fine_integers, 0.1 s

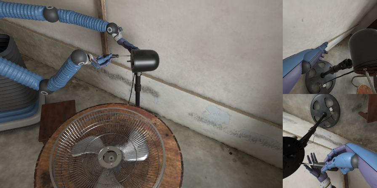R 908 -419 837, 89 45 -1, -11 21 -97, 16, tips 15 27 145, 23 55 142, 7 61 142, -9 36 58. L 1047 -358 762, -11 -86 -49, -88 -15 45, 5, tips 62 -120 84, 26 -137 132, -5 -143 138, -21 -132 135. Camera 766 -1476 1616, 23 65 -73, 96 -29 5
90827,-41910,83725,-12700,10061,-6738,1613,1478,2717,14473,2277,5545,14229,661,6115,14248,-893,3600,5778,104676,-35771,76234,17898,-11564,5444,488,6192,-12002,8367,2637,-13653,13242,-533,-14327,13803,-2064,-13217,13518

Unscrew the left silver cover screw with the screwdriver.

90917,-41968,83794,-12696,10042,-6730,108,1676,5322,14206,2133,4818,13979,582,4331,13365,-892,3607,5779,104654,-35779,76281,17894,-11565,5447,508,6155,-12075,8355,2634,-13657,13238,-493,-14287,13849,-2084,-13279,13545
